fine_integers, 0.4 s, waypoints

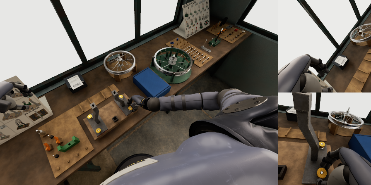R 447 -144 63, 6 43 -90, 99 -14 0, 30, tips 15 24 124, 24 68 125, 7 69 125, -10 40 66, -21 39 60. L 500 238 380, 20 -6 -98, -94 25 -21, 33, tips 15 -23 124, 24 -71 126, 6 -71 126, -10 -40 66, -21 -39 60. Base. Head -27 57. Camera 112 -32 774, 49 -25 -84, -45 -89 0
44733,-14442,6337,-21129,-18430,-4853,2953,1510,2401,12414,2394,6834,12540,652,6873,12528,-958,4011,6608,-2134,3907,5977,50032,23807,37994,-18299,23835,-2539,3304,1508,-2268,12445,2423,-7083,12561,626,-7061,12555,-983,-4013,6625,-2143,-3874,5972,0,0,0,-4702,9915

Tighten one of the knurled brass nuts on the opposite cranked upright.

44603,-14261,6166,-21161,-18369,-4812,1977,1501,2612,12411,2394,6152,12539,659,6066,12526,-960,4010,6579,-2105,3925,5892,50078,23816,37975,-18386,23833,-2541,3302,1604,-2177,12445,2473,-7131,12558,651,-7064,12582,-987,-4018,6625,-2121,-3869,5979,-6,0,2,-4679,9910
